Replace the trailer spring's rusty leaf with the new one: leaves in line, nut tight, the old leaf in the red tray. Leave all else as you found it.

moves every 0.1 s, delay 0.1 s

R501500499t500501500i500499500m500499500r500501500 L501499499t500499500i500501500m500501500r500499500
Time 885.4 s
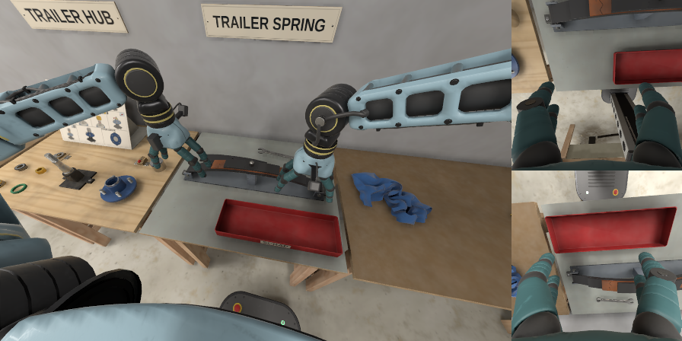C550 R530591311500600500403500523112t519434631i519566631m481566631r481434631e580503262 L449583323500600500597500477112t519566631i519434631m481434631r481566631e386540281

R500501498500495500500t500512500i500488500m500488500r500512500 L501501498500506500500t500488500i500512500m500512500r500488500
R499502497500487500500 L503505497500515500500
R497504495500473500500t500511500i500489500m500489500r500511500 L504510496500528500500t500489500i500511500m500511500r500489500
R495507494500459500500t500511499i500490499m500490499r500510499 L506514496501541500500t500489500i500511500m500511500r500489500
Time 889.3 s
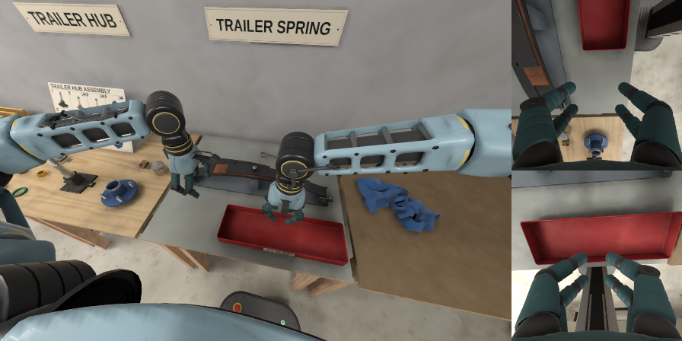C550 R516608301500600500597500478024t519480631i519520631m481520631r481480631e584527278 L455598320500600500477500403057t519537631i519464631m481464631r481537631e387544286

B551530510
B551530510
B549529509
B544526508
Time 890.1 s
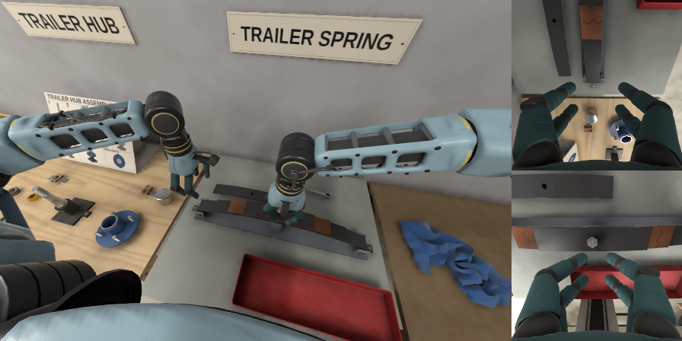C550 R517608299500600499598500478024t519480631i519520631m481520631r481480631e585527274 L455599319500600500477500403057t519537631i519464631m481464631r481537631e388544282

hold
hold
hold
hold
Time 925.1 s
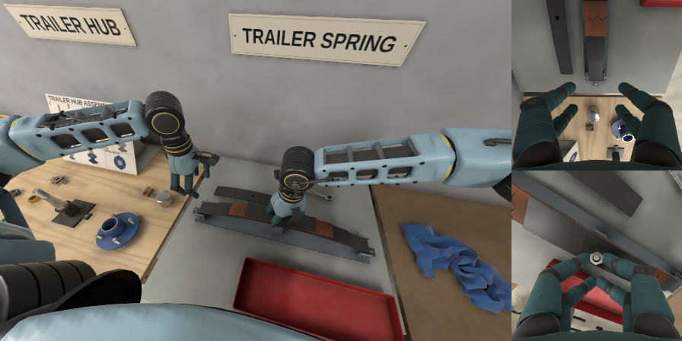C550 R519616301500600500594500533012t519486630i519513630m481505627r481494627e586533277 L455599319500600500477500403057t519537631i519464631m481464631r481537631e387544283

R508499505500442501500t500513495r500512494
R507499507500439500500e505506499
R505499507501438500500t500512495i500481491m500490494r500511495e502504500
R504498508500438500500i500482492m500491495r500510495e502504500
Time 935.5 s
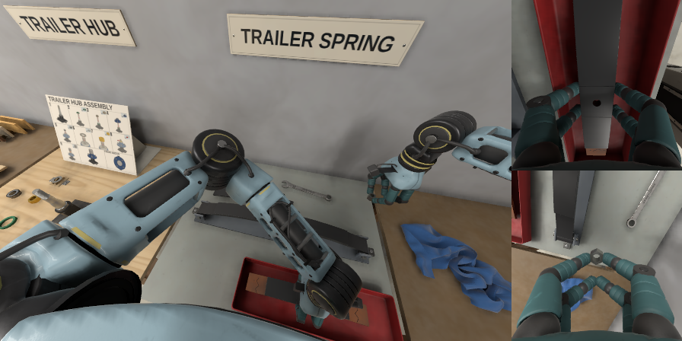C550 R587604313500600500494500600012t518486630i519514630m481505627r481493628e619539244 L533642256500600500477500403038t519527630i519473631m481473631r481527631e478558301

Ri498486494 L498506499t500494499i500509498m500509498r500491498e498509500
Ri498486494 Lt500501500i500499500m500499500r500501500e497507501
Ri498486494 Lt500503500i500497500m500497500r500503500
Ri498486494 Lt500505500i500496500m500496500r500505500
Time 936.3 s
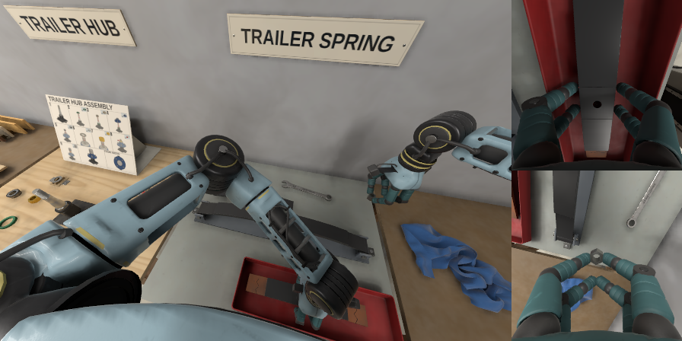C550 R588604313500600500494500600012t518486630i519514630m481505627r481493628e619539244 L532645256500600500477500403053t519535630i519466631m481466631r481535631e478560301

Ri497486494
Ri497486494
Ri497486494
Ri497486494
Ri497486494
Ri497486494 L499497499
Ri497486494 L499487499
Ri497486494 L498474501
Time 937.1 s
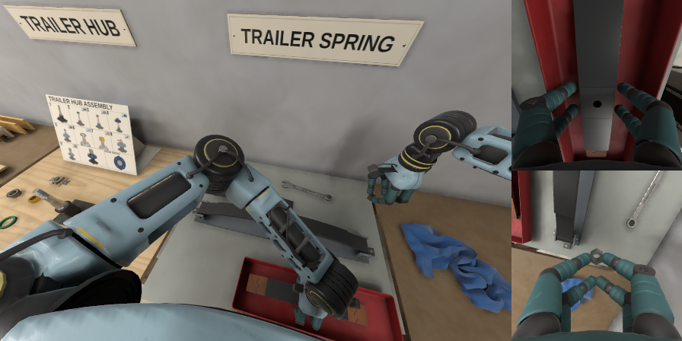C550 R588604313500600500494500600012t518486630i519514630m481505627r481493628e619539244 L533644256500600500477500403055t519536630i519464631m481465631r481535631e478560301

Ri497486493 L495464508
Ri497486493 L490459517
Ri497486494 L484456532
Ri497486494 L479453545500500501500e457470519
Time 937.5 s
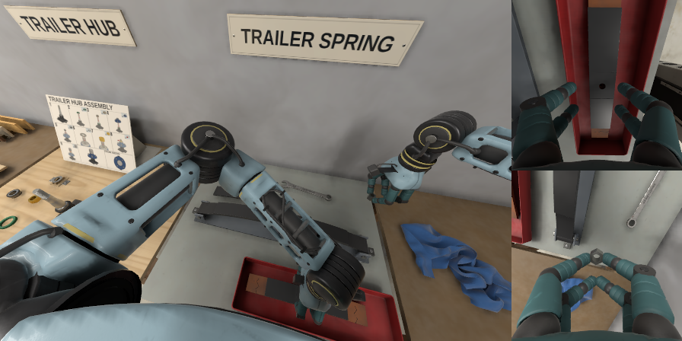C550 R588604313500600500494500600012t518486630i519514630m481505627r481493628e619539244 L531632260501600500477500403055t519536630i519464631m481465631r481535631e474555304

Rt500509497i497485494r500507497 L475452554e449469518
Ri497485494 L473453558t500502500i500497500m500497500r500503500e446473514
Ri497485494 L470460562e443479510
Ri497485494 L468470566i500498500e444486506
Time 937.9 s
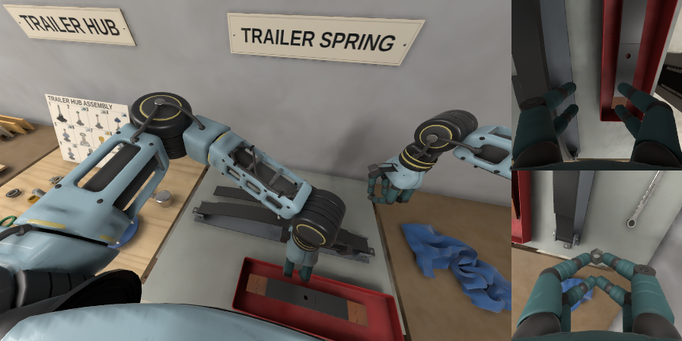C550 R588603313500600500494500600012t518486630i519514630m481505627r481493628e619539244 L523616279500600500477500403057t519537630i519463631m481464631r481536631e458545310

Ri497485494 L467482570e445494503
Ri497486494r500506497 L466492572e450500500
Ri497486494 L465499574e458503498
Ri497486494 L465504573e464503496
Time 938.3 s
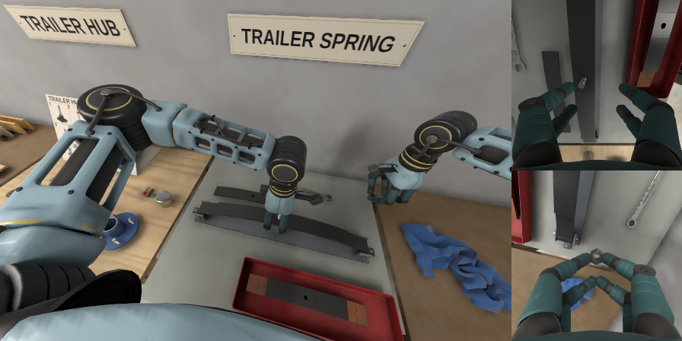C550 R588604313500600500494500600012t518486630i519514630m481505627r481493628e619539244 L512610303500600499477499403059t519538630i519462631m481462631r481538631e438542312

Ri497486494 L467514570
Ri497486494 L469527565
Rt501508497i497486494 L474541554
Ri497486494 L479550543
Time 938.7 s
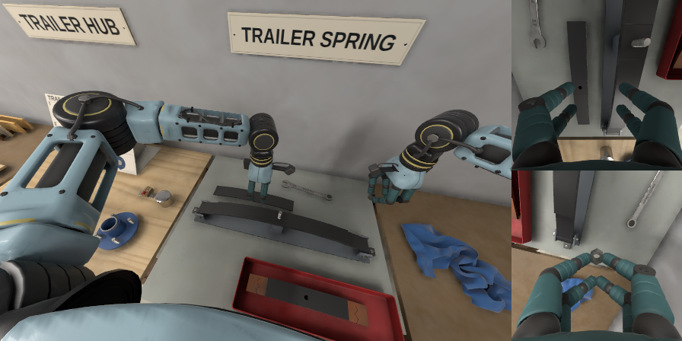C550 R588603313500600500494500600012t519486630i519514630m481505627r481493628e619538244 L501615327500600499477499403059t519538630i519462631m481462631r481538631e428544311

Ri497486494 L484546529
Rt500508497i497486494 L489536519
Ri497486494 L493521510
Ri497486494
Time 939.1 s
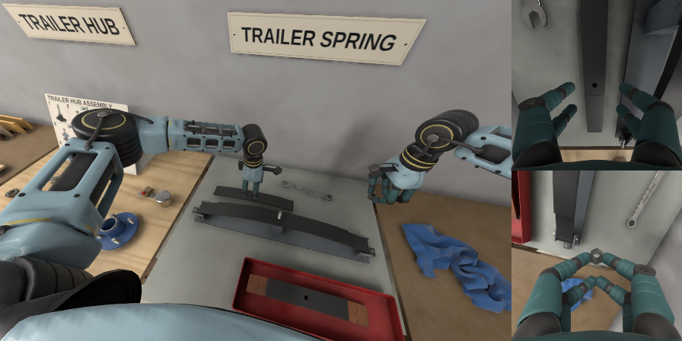C550 R588603313500600500494500600012t519486630i519514630m481505627r481493628e619538244 L496630337500600499477499403059t519538630i519462631m481462631r481538631e427552311

Ri497486494
Ri497486494
Ri497486494
Ri497486494 L501501499t500499500i500501500m500501500r500499500
Ri497486494 L506508498t500495500i500507500m500507500r500493500
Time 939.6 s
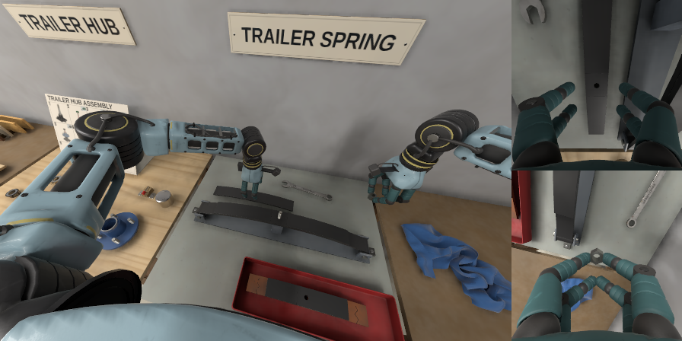C550 R588603313500600500494500600012t519486630i519514630m481505627r481493628e619538244 L495631338500600500477500403059t519538630i519462631m481462631r481538631e427553311

Ri497486494 L511516498501500499500t500497500i500503500m500503500r500497500e516506503
Ri497486494 L512521498t500495500i500508499m500508499r500492499
Ri497486494 L509521498i500502500m500502500r500498500
Ri497486494 L504518498t500496500i500507500m500507500r500493500
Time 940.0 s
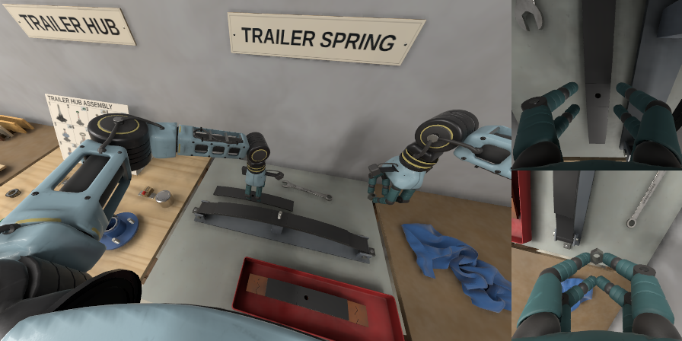C550 R588603313500600500494500600012t519486630i519514630m481505627r481493628e619538244 L499637338500600500477500403049t519533630i519468630m481468630r481532630e431555311

Ri497486494 L501512499500500500500t500500501i500499501m500500501r500500501
Ri498486494 L499507499
Ri498486494
Ri498486494
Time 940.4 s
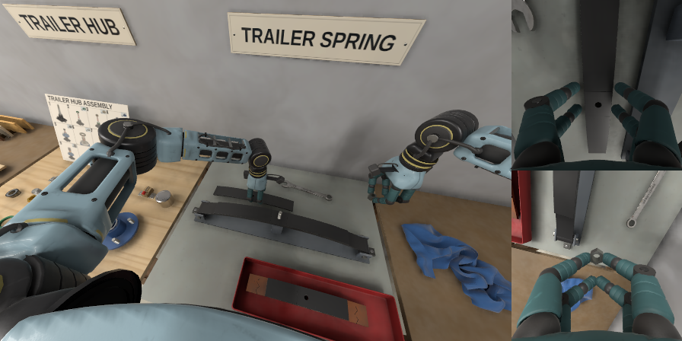C550 R588603313500600500494500600012t519486630i519514630m481505627r481493628e619538244 L500641338500600500477500403047t519532631i519469631m481469631r481531631e433558311

Ri498486494 Lt500495500i500505500m500505500r500495500
Ri498486494
Ri498486494 Lt500495500i500505500m500505500r500495500
Ri498486494 Lt500499500i500502500m500502500r500498500
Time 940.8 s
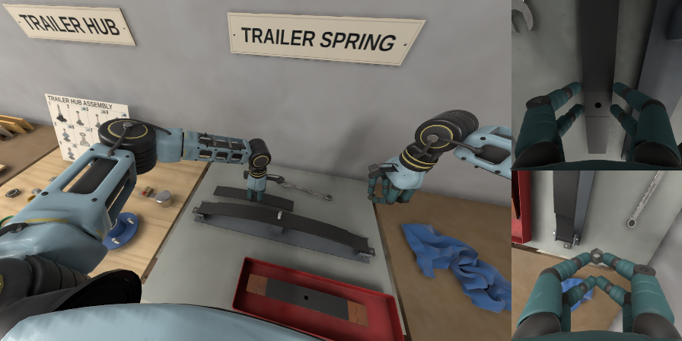C550 R588603313500600500494500600012t519486630i519514630m481505627r481493628e619538244 L500641337500600500477500403040t519528631i519472631m481472631r481528631e433558311

Ri498486494 Lt500494499i500509498m500509498r500491498
Ri498486494 Lt500497500i500503500m500502500r500498500
Ri498486494 Lt500494499i500508498m500508498r500492498
Ri498486494 Lt500499500i500499500m500498500r500502500
Ri498486494 Lt500501500
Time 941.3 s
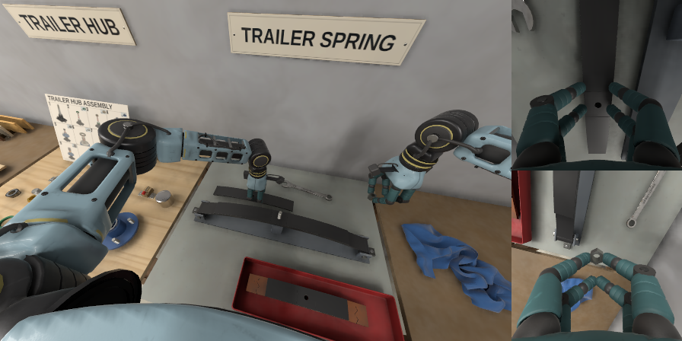C550 R588603313500600500494500600012t519486630i519514630m481505627r481493628e619538244 L500641337500600500477500403028t519523631i519479630m481479630r481521630e433558311

Ri498486494 Li500497501m500497501r500503501
Ri498486494 Lt500501500
Ri498486494
Ri498486494
Ri498486494
Ri498486494 Lt500506500i500494500m500494500r500506500
Ri498486494 Lt500511500i500489500m500489500r500511500
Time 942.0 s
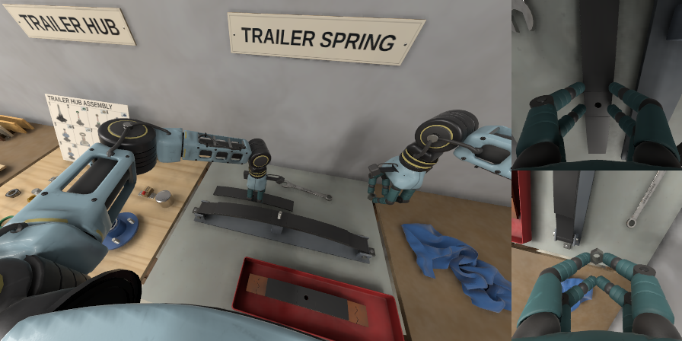C550 R588603313500600500494500600012t519486630i519514630m481505627r481493628e619538244 L500641337500600500477500403032t519524631i519476631m481476631r481524631e433558311

Ri498486494
Ri498486494
Ri498486494
Ri499486494
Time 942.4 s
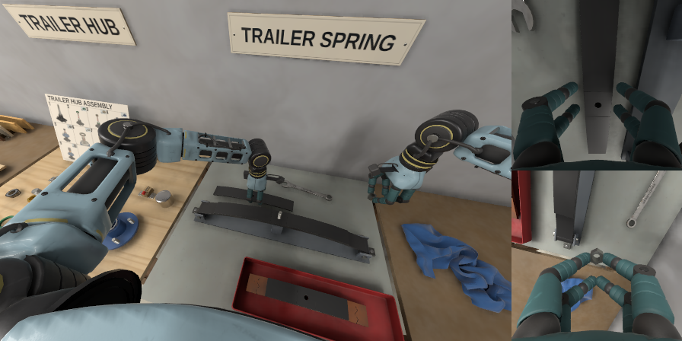C550 R588603313500600500494500600012t519486630i519514630m481505627r481493628e619538244 L500641337500600500477500403053t519535631i519466631m481466631r481534631e433558311

Ri499486494 L498500499
Ri499486494 L493500500
Ri499486494 L488501501
Ri499486494 L486503501
L488505500i500501500m500501500r500499500
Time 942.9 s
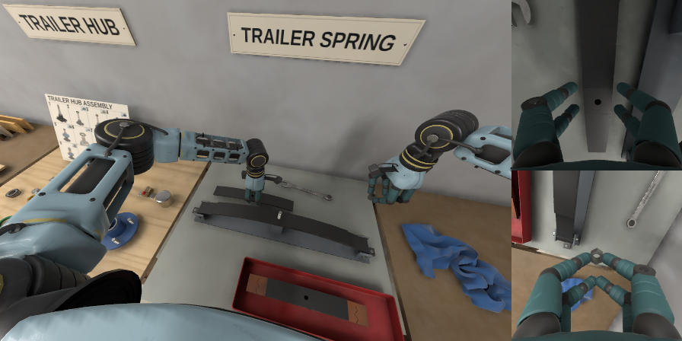C550 R588603313500600500494500600012t519486630i519514630m481505627r481493628e619538244 L497642338500600500477500403053t519535631i519465631m481466631r481534631e431558311

L492507500t500496499i500507499m500507499r500493499
L496507499t500497500i500502500m500502500r500498500
L499505499t500494500i500508499m500508499r500492499
Lt500500501i500499500m500499500r500501500
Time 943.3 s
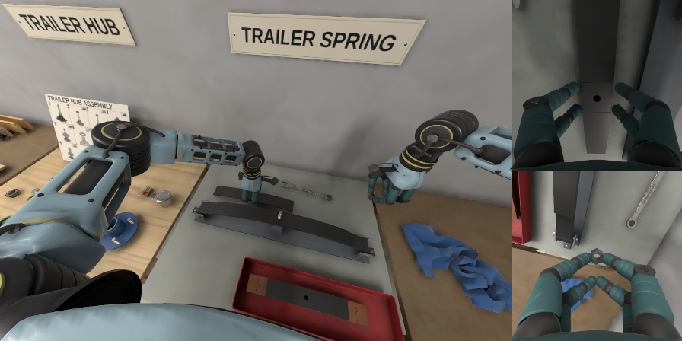C550 R588603313500600500494500600012t519486630i519514630m481505627r481493628e619538244 L495644338500600500477500403047t519532630i519469631m481469631r481531631e430559311

hold
L499500499t500495500i500499500m500499500r500501500
Lt500495500
Lt500495500r500500501
Lt500496499i500507499m500507499r500494499
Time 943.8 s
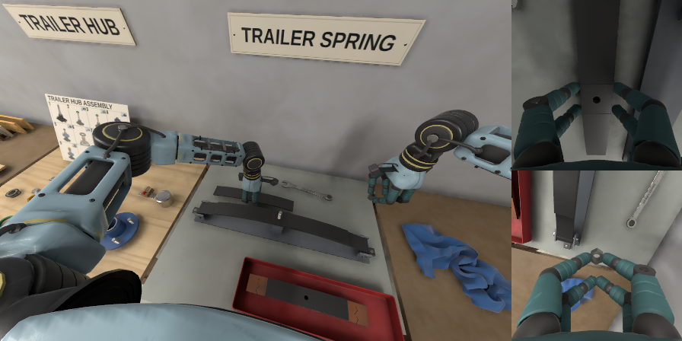C550 R588603313500600500494500600012t519486630i519514630m481505627r481493628e619538244 L495645338500600500477500403043t519528631i519469631m481469631r481531631e430559311

Lt500488497i500519496m500519496r500481496
Lt500480493i500530490m500530490r500470490
Lt500478493i500531489m500531489r500470489
Lt500479493
hold
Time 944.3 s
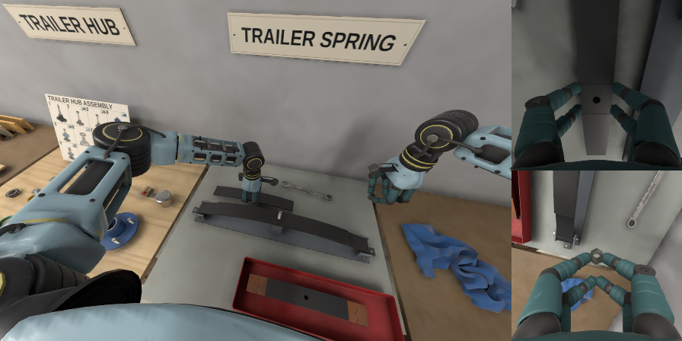C550 R588603313500600500494500600012t519486630i519514630m481505627r481493628e619538244 L495645338500600500477500403039t519527631i519472631m481472631r481527631e430559311

hold
L500494500
L500487499
L502477495
L505467490
L509451482e497477501
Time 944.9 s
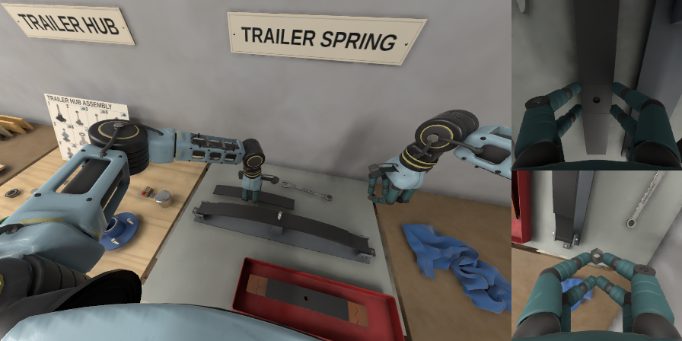C550 R588603313500600499494501600012t519486630i519514630m481505627r481493628e619538243 L495640337500600500477500403039t519527631i519472631m481472631r481527631e429558310

Re499498502 L513439476e499471501
L519432468e504470501
L524434461e510472501
L530445452e518474501
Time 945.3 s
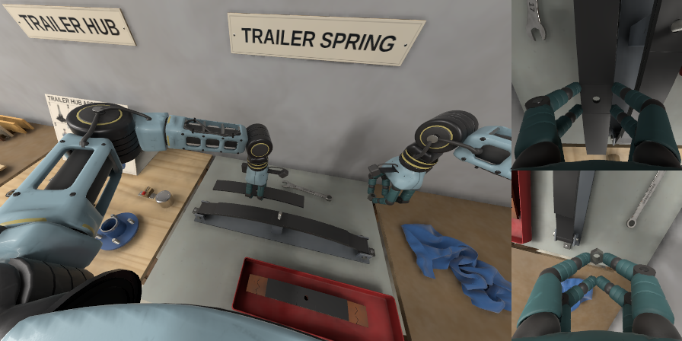C550 R588603313500600499494501600012t519486630i519514630m481505627r481493628e619538243 L501621329500600501477501403039t519527631i519472631m481472631r481527631e428549311

L535458446e527480502
L534476447e532487502
L530490454e532495502
L520506469e522504502
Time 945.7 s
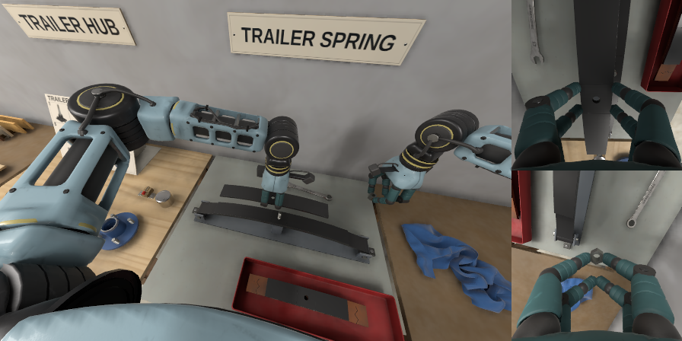C550 R588603313500600500494500600012t519486630i519514630m481505627r481493628e619538244 L512608312500600501477501403039t519527631i519472631m481472631r481527631e435541311

L511514482e516507501
L503512493
hold
hold
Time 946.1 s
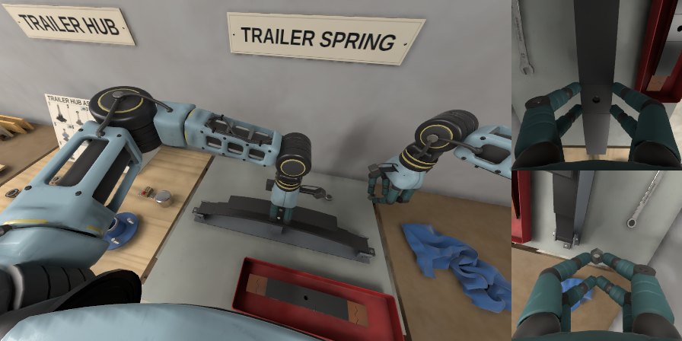C550 R588603313500600499494500600012t519486630i519514630m481505627r481493628e619538244 L517612306500600500477500403039t519527631i519472631m481472631r481527631e442542312

hold
L499497498
L499499498
L499501497499501500500
L499503497
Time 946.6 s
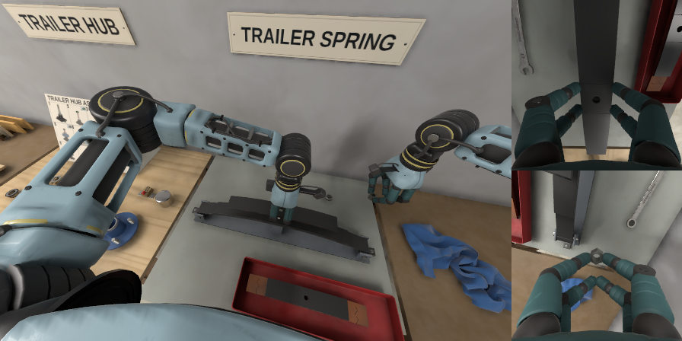C550 R588603313500600500494500600012t519486630i519514630m481505627r481493628e619538244 L517612306500600500477500403039t519527631i519472631m481472631r481527631e442543312

L499503498
L499504499
L499504499
L499505499
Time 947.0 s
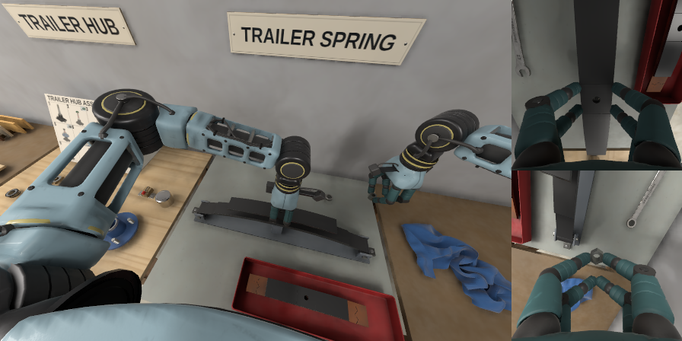C550 R588603313500600500494500600012t519486630i519514630m481505627r481493628e619538244 L517614305500600499476499403039t519527631i519472631m481472631r481527631e442544312

L499504499
L499504499
L499504499
L499504498
